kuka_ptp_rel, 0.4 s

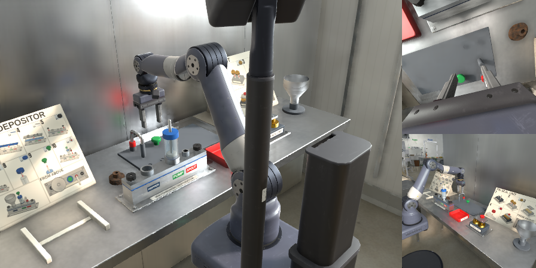R joints 2 39 58 0 83 -2, 595 -24 1055, -1 -1 -100, 0 100 -1, 58. Torso joints 497. Base. Camera -495 692 1647, 67 -59 -45, -67 -74 -2

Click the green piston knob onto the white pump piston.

PTP_REL {A1 3.60, A2 11.92, A3 -10.83, A4 0.00, A5 -1.13, A6 -3.59}
